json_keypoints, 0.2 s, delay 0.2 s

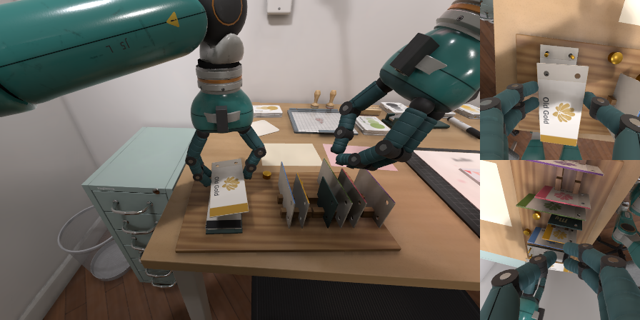R 425 -152 138, 9 43 -90, -97 -18 -18, 8, tips 0 -13 145, 12 12 147, -12 12 146. L 474 17 62, -1 -2 -100, 6 -100 2, 54, tips 0 36 145, 12 -35 147, -12 -35 147. Base. Head -1 35. Camera 195 -2 285, 82 -1 -57, -2 -100 0
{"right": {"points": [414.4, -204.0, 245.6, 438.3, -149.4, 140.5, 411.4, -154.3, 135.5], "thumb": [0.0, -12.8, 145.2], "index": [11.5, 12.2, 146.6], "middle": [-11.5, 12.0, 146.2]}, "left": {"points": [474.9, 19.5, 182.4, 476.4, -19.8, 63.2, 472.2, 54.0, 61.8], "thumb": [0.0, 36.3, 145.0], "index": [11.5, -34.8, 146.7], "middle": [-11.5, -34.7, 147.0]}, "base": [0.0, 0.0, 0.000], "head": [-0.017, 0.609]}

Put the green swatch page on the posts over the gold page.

{"right": {"points": [410.4, -190.1, 228.7, 424.2, -149.1, 115.9, 407.8, -170.6, 109.5], "thumb": [0.0, -12.7, 145.7], "index": [11.5, 11.9, 146.1], "middle": [-11.5, 11.6, 146.1]}, "left": {"points": [477.5, 12.8, 174.2, 474.4, -8.5, 52.4, 473.7, 50.7, 56.6], "thumb": [0.0, 32.0, 144.4], "index": [11.5, -31.1, 146.4], "middle": [-11.5, -31.0, 146.6]}, "base": [-0.2, -0.2, 0.000]}
